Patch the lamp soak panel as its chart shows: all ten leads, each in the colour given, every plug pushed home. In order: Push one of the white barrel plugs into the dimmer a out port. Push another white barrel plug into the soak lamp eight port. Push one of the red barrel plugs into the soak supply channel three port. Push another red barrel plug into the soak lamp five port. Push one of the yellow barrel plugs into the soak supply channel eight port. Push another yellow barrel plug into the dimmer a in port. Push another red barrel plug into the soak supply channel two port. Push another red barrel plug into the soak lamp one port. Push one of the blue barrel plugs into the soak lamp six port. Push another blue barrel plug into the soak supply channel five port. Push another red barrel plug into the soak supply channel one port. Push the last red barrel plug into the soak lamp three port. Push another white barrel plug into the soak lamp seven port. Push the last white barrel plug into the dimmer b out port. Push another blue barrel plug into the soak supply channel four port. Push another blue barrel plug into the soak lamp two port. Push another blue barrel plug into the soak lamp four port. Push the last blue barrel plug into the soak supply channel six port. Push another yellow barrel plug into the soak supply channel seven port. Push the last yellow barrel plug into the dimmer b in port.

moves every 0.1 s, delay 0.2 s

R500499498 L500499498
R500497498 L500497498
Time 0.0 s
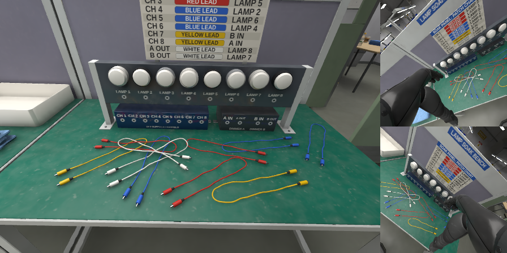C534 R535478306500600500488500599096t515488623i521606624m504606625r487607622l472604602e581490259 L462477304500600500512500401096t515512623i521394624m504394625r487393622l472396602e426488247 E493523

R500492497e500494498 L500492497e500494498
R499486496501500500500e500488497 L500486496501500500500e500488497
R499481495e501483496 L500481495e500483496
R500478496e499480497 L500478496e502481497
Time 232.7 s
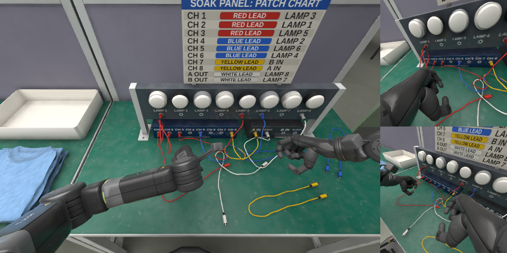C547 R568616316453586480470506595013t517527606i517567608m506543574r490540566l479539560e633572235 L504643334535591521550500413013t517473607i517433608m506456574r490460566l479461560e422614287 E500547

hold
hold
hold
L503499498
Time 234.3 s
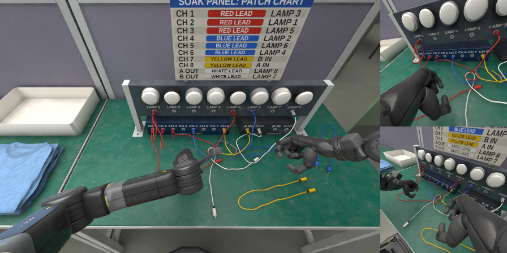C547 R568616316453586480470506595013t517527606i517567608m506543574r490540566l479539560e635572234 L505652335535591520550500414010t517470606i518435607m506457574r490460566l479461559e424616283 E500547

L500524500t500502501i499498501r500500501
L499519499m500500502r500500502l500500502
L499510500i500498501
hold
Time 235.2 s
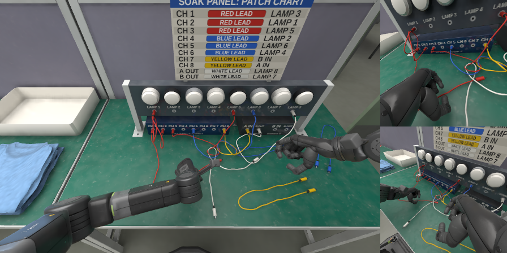C547 R568616316453586480470506595013t517527606i517567608m506543574r490540566l479539560e635572234 L506665335535591520550500414009t517470606i518435608m506457574r490460566l478461560e425619279 E500547

L497516505e502500501
L498513503
L499509502
L499505499
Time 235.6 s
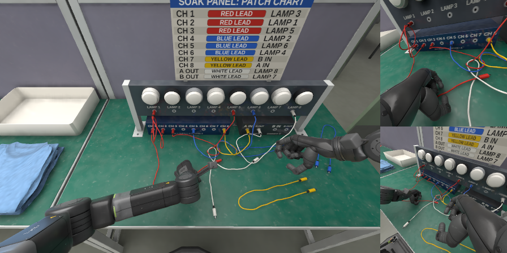C547 R568616316453586480470506595013t517527606i517567608m506543574r490540566l479539560e635572234 L505673337535591520550500414010t517470606i518435608m506457574r490460566l478461560e426620278 E500547

hold
Lt500501501
Li499500500
Lt500498501i500502500
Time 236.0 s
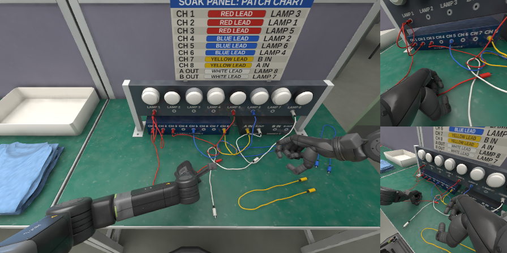C547 R568616316453586480470506595013t517527606i517567608m506543574r490540566l479539560e635572234 L504674338536591521550500414009t518470606i518435608m506457574r490460566l478461560e426620278 E500547

Lt500496501i500505501
hold
Lt499497500i500505500
Lt499498500i500505500
Li500505500
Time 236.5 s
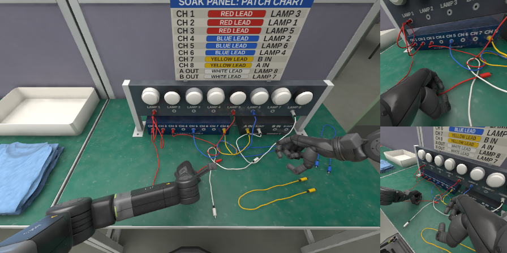C547 R568616316453586480470506595013t517527606i517567608m506543574r490540566l479539560e635572234 L504674338536591521550500414004t518467606i518440608m506457574r490460566l478461560e426620278 E500547

Lt499498501i500504501
Lt499497501i500504501
Li500504500
Lt499497500
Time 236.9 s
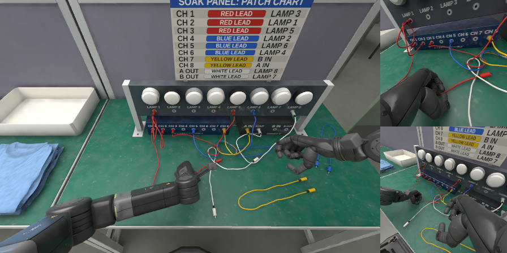C547 R568616316453586480470506595013t517527606i517567608m506543574r490540566l479539560e635572234 L505674338536591521550500414000t518464606i519445608m506457574r490460566l478461560e426620278 E500547

Lt499497500i500504499
Lt499496500
Li501504499
Lt500497498i501504498l501500499
Lt501489494i503511493m500500498r500500497l501500498
Lt502482488i504517487m500500497l501500497
L498502500t502480487i504518486m500500497r500500497
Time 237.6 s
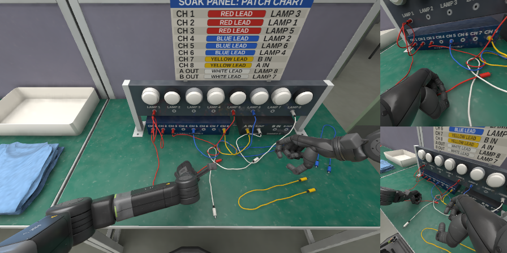C547 R568616316453586480470506595013t517527606i517567608m506543574r490540566l479539560e635572234 L505674338536591521550500414000t518462606i519448608m506457574r490460566l479461560e426620278 E500547

L498497500m500500497r500500497l501500497
L498491500m500500497r500500497
L497482499i504518486m500500497r500500497l500500498
L493477497t501484490i503516489m500500497r500500497l500500498
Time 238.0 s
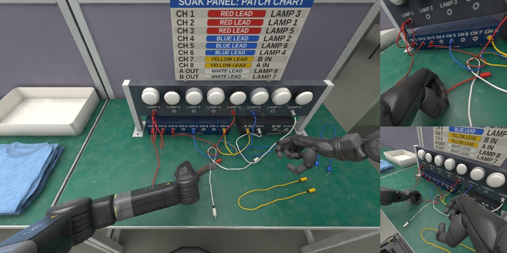C547 R568616316453586480470506595013t517527606i517567608m506543574r490540566l479539560e635572234 L504674337535591520550500414000t518461606i519449608m507457571r490460563l479461556e426620278 E500547

L483481491t501488493i503512492m500500497l500500498
L473489485t501490495i502510494m500500497r500499497l500499498e472495494
L465497482t501489494i503511493m500500497l500499498e466494489
L464500482t501488493e465494486
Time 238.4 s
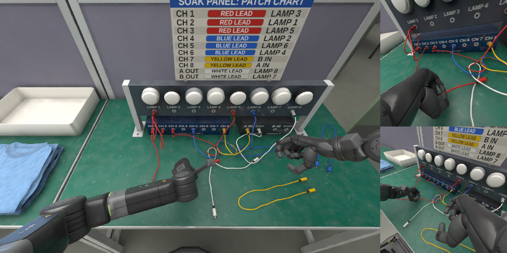C547 R568616316453586480470506595013t517527606i517567608m506543574r490540566l479539560e635572234 L501667336535591521550500414000t518461607i519449608m507457567r490460559l479461553e422619278 E500547

L464502481t501489494i503510493m500499498r500499499l500499499e466494482
L466503481i502510493e468493482
L472508485m500499499r499499499l500499499
L480514490r499499499
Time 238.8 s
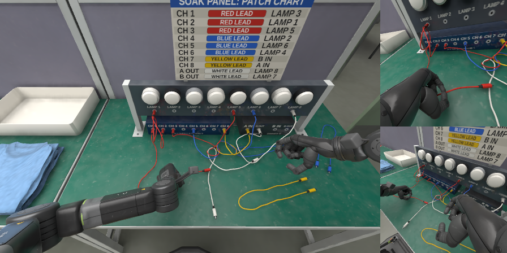C547 R568616316453586480470506595013t517527606i517567608m506543574r490540566l479539560e635572234 L488666328535591520550500414000t518461607i519449608m507456563r490459557l478460551e408617272 E500547

L489516495r499498499
L495513498
L498508499r500499500
hold
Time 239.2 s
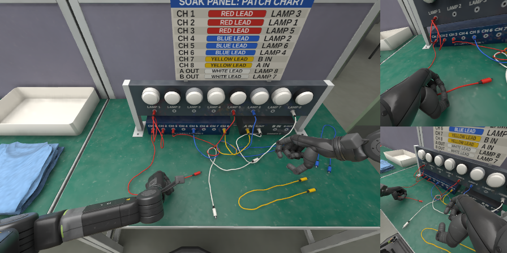C547 R568616316453586480470506595013t517527606i517567608m506543574r490540566l479539560e635572234 L479671324535591520550500414000t519461607i520449609m507455563r490458556l478459551e401615267 E500547

hold
hold
Lt500492498i500507497m500500501r500500501l500500501
Lt499507510i497490511m500501505r500501502l501502502
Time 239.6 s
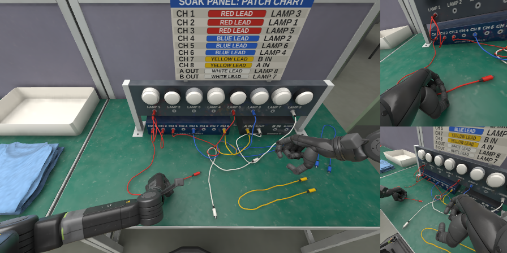C547 R568616316453586480470506595013t517527606i517567608m506543574r490540566l479539560e635572234 L479673324535591520550500414000t519461607i520449609m507455563r490457556l478459551e401616266 E500547

Lt500528517i495465517m500501506r500501505l501502505
Lt499537514i495457513m500501506r500502505l501502507
L498506499499500501500t495537508i497455507
Lt495533499i499457499m499500506r500500502
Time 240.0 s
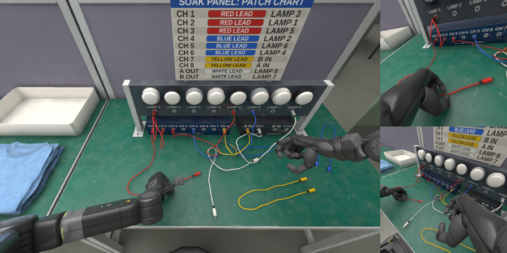C547 R568616316453586480470506595013t517527606i517567608m506543574r490540566l479539560e635572234 L479672324536591521550500414002t519467616i517444618m507456567r490458558l479460553e401616266 E500547

Lt496524496i500462494r500500502l500500502
Lt494518496i500486496r500500502
Lt491503499i499507502r500501503
Lt494481504i499521506m500500499r500501501l501500499
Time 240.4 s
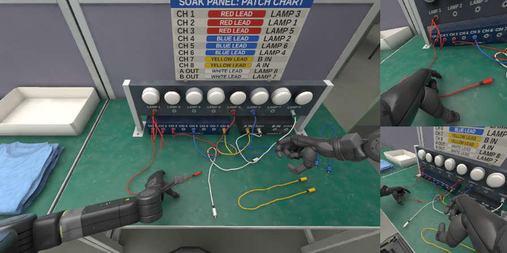C547 R568616316453586480470506595013t517527606i517567608m506543574r490540566l479539560e635572234 L479671325536591521550500413074t522513622i516390621m506457574r490459563l478461559e400615267 E500547

Lt496467505i499532507m500500497r500500498l501500498
Lt497456503i500542504l501500497
Lt497460501i500538502m501500497r500500497
Lt496472499i500527500m501500497r500500497l501500497
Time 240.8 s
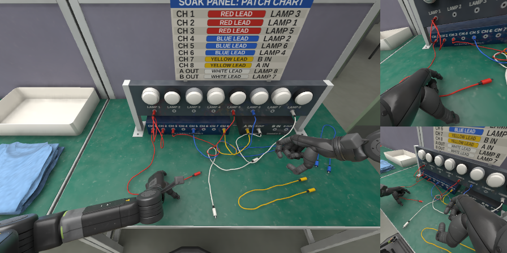C547 R568616316453586480470505595013t517527606i517567608m506543574r490540566l479539560e635572235 L479671325536591521550500413069t519510623i517397624m506457573r490460564l479461558e400616267 E500547

Lt495494499i499513499m500500497
Lt496508500i499503499m500500497r500500497l500499498
L501512496t495514501i498498499m500500497l500500498
L504510498t495517501i498495499m500500497r500499497l500500498
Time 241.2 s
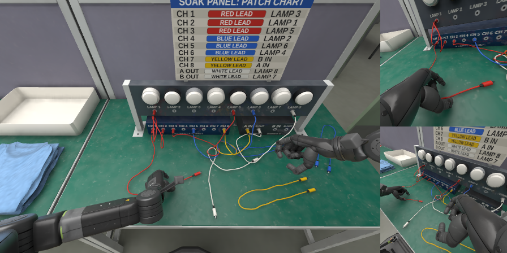C547 R568616316453586480470506595013t517527606i517567608m506543574r490540566l479539560e635572234 L479670326535591523550503414022t520475625i517420628m506456569r490460560l479461555e400615267 E500547

L506505500t495520501i498493500m500500497l500499498
L508500502t495519500i499492499m500499498r500498499l500499500
L509492503t496515499i500493499m500499501r500499501l500499501
L508481504t498509499i500495499m500500503r500500503l500500502e505497511
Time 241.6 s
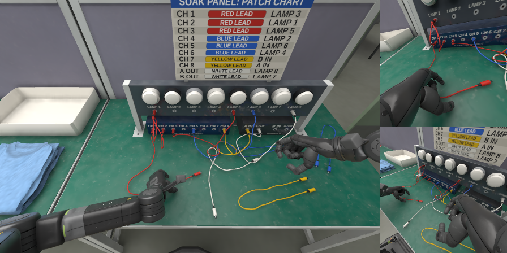C547 R568616316453586480470506595013t517527606i517567608m506543574r490540566l479539560e635572234 L480669325535591521550501414037t519487626i515413627m506456565r490459557l479460552e402616268 E500547

L507472504t499507499i500494499m500500506r500501505l500501504e503494513
L504471503m500500506e502494511
L502472501m500500506e501494508
L501476501i500499500r500500502l500500502
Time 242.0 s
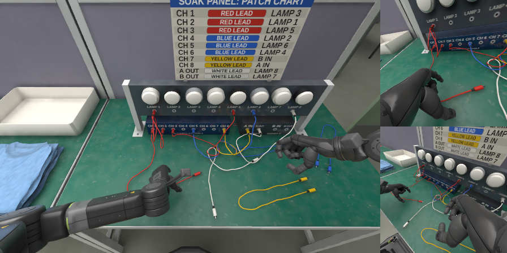C547 R568616316453586480470506595013t517527606i517567608m506543574r490540566l479539560e635572234 L484662326535591520550500414055t515500624i515406625m506456569r490459561l478461556e403615271 E500547

L500483501
Lr500500502l501500502
L499498500r500500502
hold
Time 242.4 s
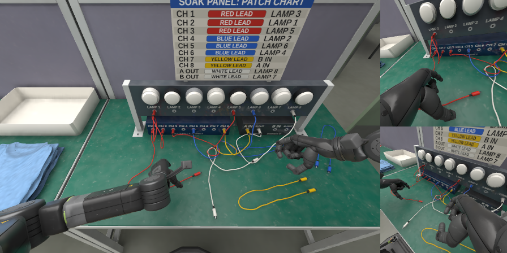C547 R568616316453586480470506595013t517527606i517567608m506543574r490540566l479539560e635572234 L484653327535591520550500414057t515502624i515404625m506456574r490459564l478461558e404613274 E500547

Lr500501501l500500501
hold
hold
hold
L499500499
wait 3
L489496497500501500500t500495500i500507499
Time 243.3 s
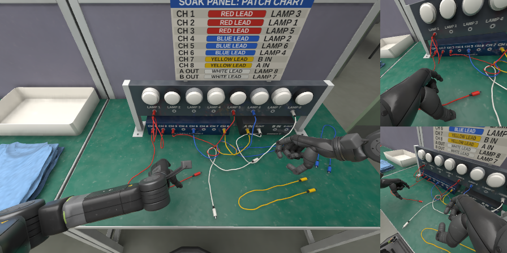C547 R568616316453586480470506595013t517527606i517567608m506543574r490540566l479539560e635572234 L484653327535591520550500414057t515502624i515404625m506456574r491460566l479461560e404613274 E500547

L477492494500503500500t501491496i500512491
L463488490500505500500t500488489i500513486e460478485
L454485488500506500500t501488484i501511485e452468480
L453484487500506500500t500491486i501510491e452464477
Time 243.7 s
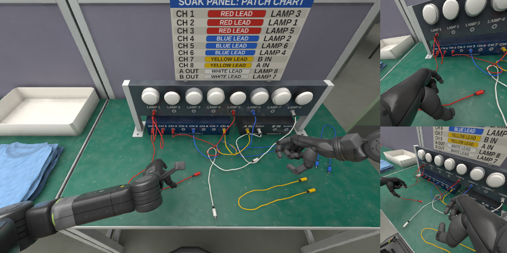C547 R568616316453586480470506595013t517527606i517567608m506543574r490540566l479539560e635572234 L478651325535591519548500412044t516494622i515415620m506456574r491460566l479461560e399611272 E500547

L457485488500506500500t501489492i501510496e457463475
L466489491500505499500t501490497i501506499
L475491493t501495500i501505500
L487495497500501500500t500499500i500504500
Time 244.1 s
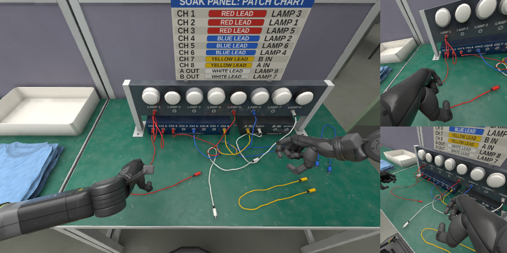C547 R568616316453586480470506595013t517527606i517567608m506543574r490540566l479539560e635572234 L461645320537592517540500408023t516480607i517429608m506456574r491460566l479461560e381598263 E500547

L495498499i500503500
Lt500499500
Lt500496500
Lt500498499i500503499 B500499500
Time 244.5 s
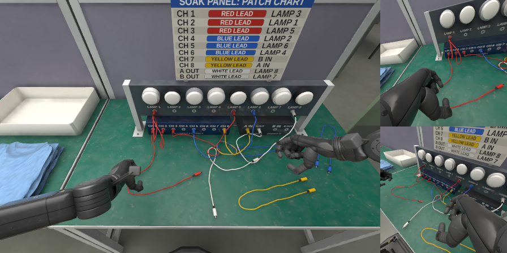C547 R568616316453586480470506595013t517527606i517567608m506543574r490540566l479539560e635572234 L456644319537591516539500408018t517477606i517433608m506456574r491460566l479461560e375591258 E500547

Lt500498500i500501500 B502493500
Lt500498499i500503499l500500499 B505482500
Lt501494498i501506498m500500497r500500498l500500497 B509469499
Lt501499500i500499500m500500501r499500500l501500500 B512458499
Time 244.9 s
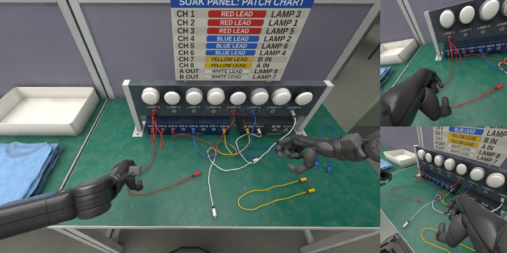C547 R569616316454586480470506595013t517527606i517567608m506543574r490540566l479539560e636572234 L457644319538591516539500408014t517474606i517435607m506456574r491460566l479461560e375591258 E500547

Lm500500501l500500501 B515449499
B517443499
B518441499
B517443499
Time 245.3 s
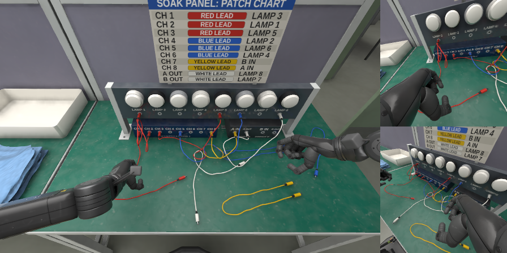C547 R569616316454586480470506595013t517527606i517567608m506543574r490540566l479539560e633572233 L457644319537591516539500408012t518472606i518434607m507456574r490460566l479461559e373591258 E500547

B515447499
B513454499
B511464499
B507476499
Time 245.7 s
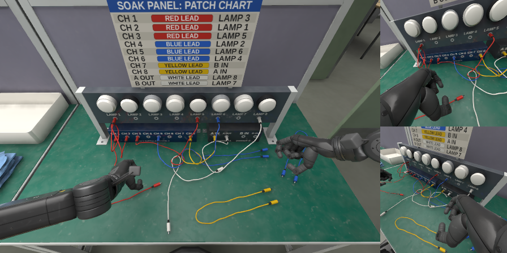C547 R568617316453586480470506595013t517527606i517567608m506543574r490540566l479539560e632572233 L456644318537591516539500408012t518472606i518434607m507456574r490460566l478461559e371591257 E500547

hold
hold
hold
hold
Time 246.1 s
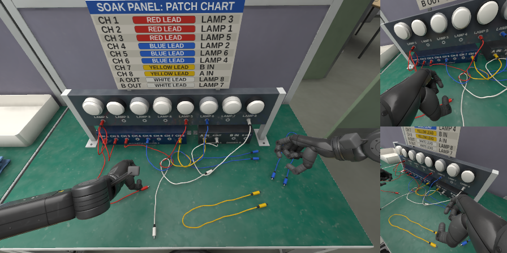C547 R567617316453586480469506595013t517527606i517567608m506543574r490540566l479539560e633571233 L455644318537592516539500408012t518472606i518434607m507456574r490460566l478461559e372590257 E500547

hold
hold
hold
hold
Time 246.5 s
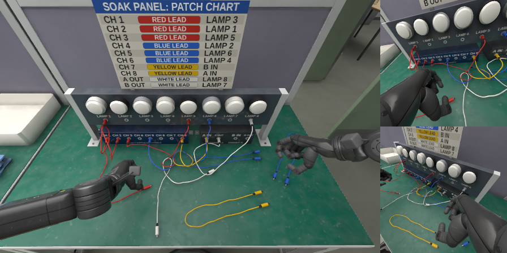C547 R569616316454586480470506595013t517527606i517567608m506543574r490540566l479539560e636572234 L456644319537591516539500408012t518472606i518434607m507456574r490460566l478461559e375591258 E500547

hold
hold
L498508500
L498518500
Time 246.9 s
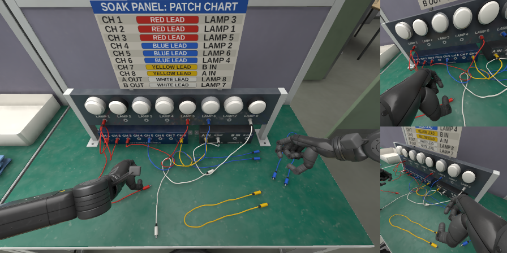C547 R568616316453586480470506595013t517527606i517567608m506543574r490540566l479539560e635572234 L456644319537591516539500408012t518472606i518434607m507456574r490460566l478461559e375591258 E500547

L498528500
L498532501
L498532501
L498530500
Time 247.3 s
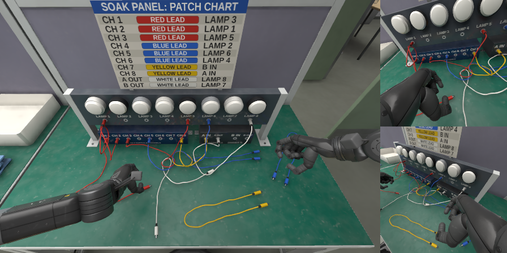C547 R568616316453586480470506595013t517527606i517567608m506543574r490540566l479539560e635572234 L455652319537591516539500408012t518472606i518434607m507456574r490460566l478461559e375593257 E500547

L499524500
L500518500e503505501
L499510500e501501502
Le500500501
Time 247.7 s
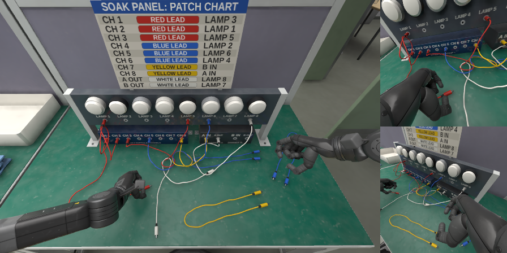C547 R568616316453586480470506595013t517527606i517567608m506543574r490540566l479539560e635572234 L455663319537591516539500408012t518472606i518434607m507456574r490460566l478461559e378598255 E500547

hold
hold
L498508504499501500500
L497517507
L497520508
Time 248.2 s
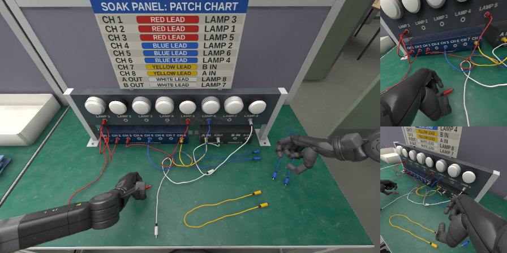C547 R568616316453586480470506595013t517527606i517567608m506543574r490540566l479539560e635572234 L455665319537591516539500408012t518472606i518434607m507456574r490460566l478461559e378598256 E500547

L498517505
L498514503
L499510501
hold
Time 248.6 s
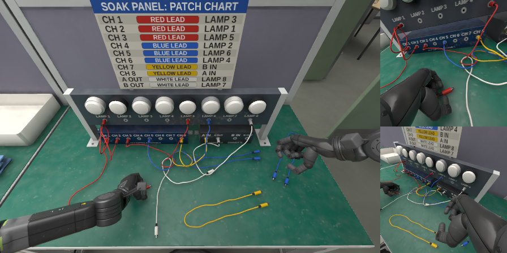C547 R568616316453586480470506595013t517527606i517567608m506543574r490540566l479539560e635572234 L454673321538591515538499407012t518472606i518434607m507456574r490460566l478461559e380601256 E500547

L499503499500500500500t499501501
Li500499501
hold
L499503500t499498501i500502501
Lt499496501i500504501
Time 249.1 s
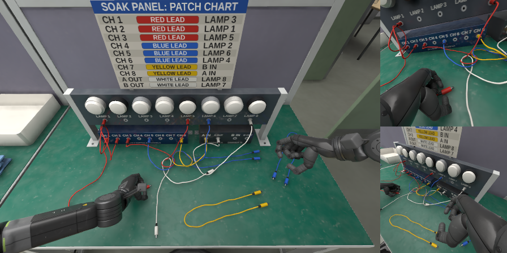C547 R568616316453586480470506595013t517527606i517567608m506543574r490540566l479539560e635572234 L454674322538591515538500407012t518472606i518434607m507456574r490460566l478461559e381602256 E500547

hold
Li500505500
Lt499498500i500505500
Lt499498500i500505500
Lt499497500i500504500
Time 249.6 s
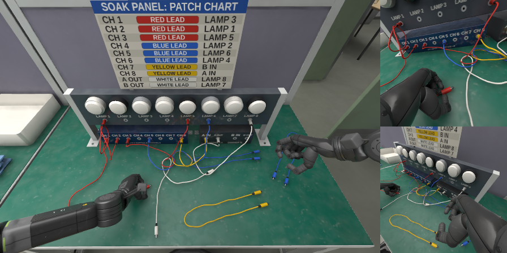C547 R568616316453586480470506595013t517527606i517567608m506543574r490540566l479539560e635572234 L454674322538591516538500407007t518469606i518438608m507456574r490460566l478461559e381602256 E500547

Li500504501
Lt500498499i501502499
Lt501491496i502509495m500500498r500499498l501500498
Lt502483491i503515490m500500497r501500497
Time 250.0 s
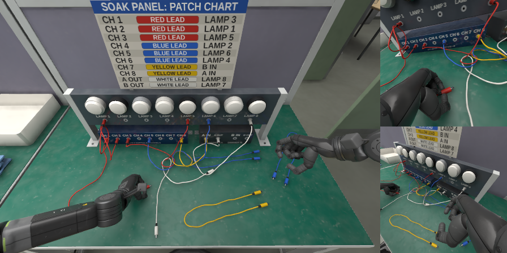C547 R568616316453586480470506595013t517527606i517567608m506543574r490540566l479539560e635572234 L454674322538591516538500407002t518467606i518443608m507456574r490460566l478461559e381602256 E500547

Lt502482490i503516489m500500497l501499497
L499501500t502481490i503517489m500500497r500500497
L499497500i503518489m500500497r500500497l501500498
L499491500m500500497r500500497l500500498
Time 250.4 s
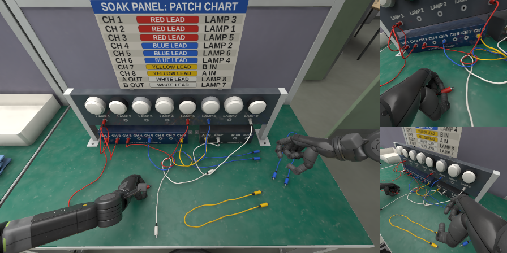C547 R568616316453586480470506595013t517527606i517567608m506543574r490540566l479539560e635572234 L454674322538591515538500407000t518465605i519444606m507456571r491460563l479460557e381602256 E500547

L499482502499498499500t502483490i503517489m500500497r500500497l500500498
L499475505497496498500t501488493i502513492m500500497l500500498
L499470512493490496500t500492496i501509495m500500497r500499497l500499498e498489514
L499468517489485494500t501492496i501508495m500500497l500499498
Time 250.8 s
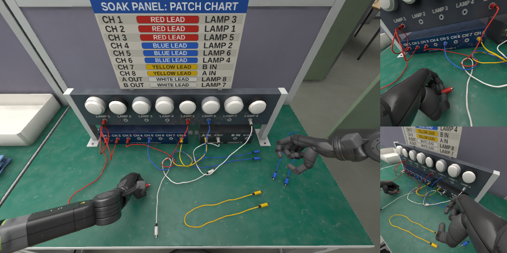C547 R568616316453586480470506595013t517527606i517567608m506543574r490540566l479539560e635572234 L454670322538591515540499408000t518465606i519444607m507456567r490460559l479460554e380601256 E500547

L499471521487482491500t501491496i501509495m500500497l500499498
L499476522486480489500m500499498r499499499
L499481522487479489500t502489494i503511493l500499499
L499484522487479488500t502492496i502508495r499499499
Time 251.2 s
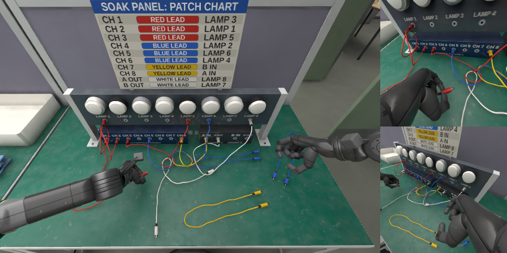C547 R568616316453586480470506595013t517527606i517567608m506543574r490540566l479539560e635572234 L454658329544589510557481420000t518465606i519444607m507456563r491459557l478459552e380597262 E500547

L499487522488479487500t502491496i502509495r500498499
L498489522490479486500e507500512
L499490522491479485500i501508495e507500511
L498490522492479485500t501492496
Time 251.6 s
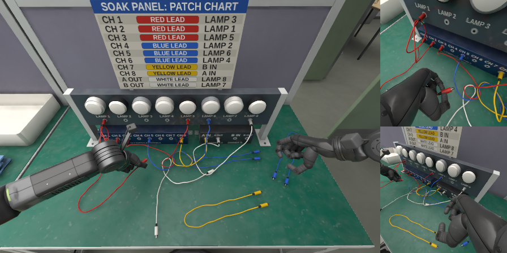C547 R568616316453586480470506595013t517527606i517567608m506543574r490540566l479539560e635572234 L454652337557582510572457446001t518465606i519444607m507455563r490457556l478458551e383597268 E500547

L499489523493479485500
L498488522495479484500t501490495i502510494
L499487522496479484500t501487494i502512493
L499487522497479484500t502485492i503513491
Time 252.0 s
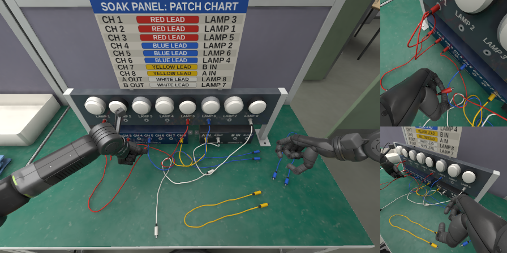C547 R568616316453586480470506595013t517527606i517567608m506543574r490540566l479539560e635572234 L454647347569570521572436474001t518465606i519444607m507455563r490457556l478458551e386598272 E500547

L499486527498481485500t502486493i502513492
L499486530499483487500t503486492i501514491
L499489528500489491500i502513492
L499493522501494495500
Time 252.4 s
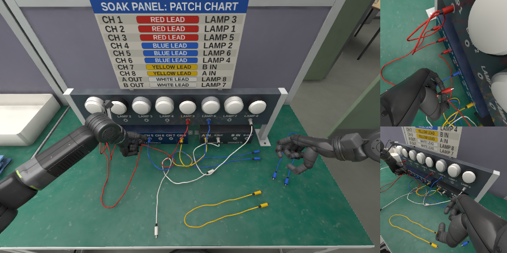C547 R568616316453586480470506595013t517527606i517567608m506543574r490540566l479539560e635572234 L455641358574555539561421496000t517465606i519444607m507455563r490457556l478458551e389600274 E500547

L499496512t501490495i502510494m500500499
L499497505t501492496i501508495
L499499500
Lm500500501
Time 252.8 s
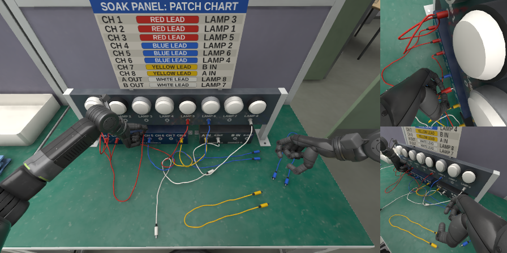C547 R568616316453586480470506595013t517527606i517567608m506543574r490540566l479539560e635572234 L454638366574550545556417500000t518465606i519444607m507455562r490457556l478458551e393601277 E500547

hold
hold
L499499506498501500500
L499499513497501500500e507494513
L500499517
